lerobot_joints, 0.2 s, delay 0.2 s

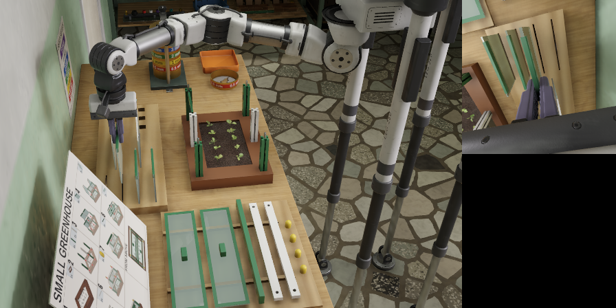R joints 20 99 -89 65 97 -95 -44, 866 141 188, 1 0 -100, 100 -1 1, 5. Torso joints 639. Base. Camera 779 1312 1013, -14 -78 -61, -99 17 1
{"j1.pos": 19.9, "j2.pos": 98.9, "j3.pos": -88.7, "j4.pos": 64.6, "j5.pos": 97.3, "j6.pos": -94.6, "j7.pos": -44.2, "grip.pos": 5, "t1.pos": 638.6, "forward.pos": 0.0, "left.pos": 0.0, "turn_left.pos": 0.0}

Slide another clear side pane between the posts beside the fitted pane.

{"j1.pos": 31.8, "j2.pos": 103.3, "j3.pos": -82.5, "j4.pos": 84.0, "j5.pos": 102.2, "j6.pos": -98.4, "j7.pos": -36.9, "grip.pos": 0, "t1.pos": 638.9, "forward.pos": 0.1, "left.pos": 0.0, "turn_left.pos": 0.0}
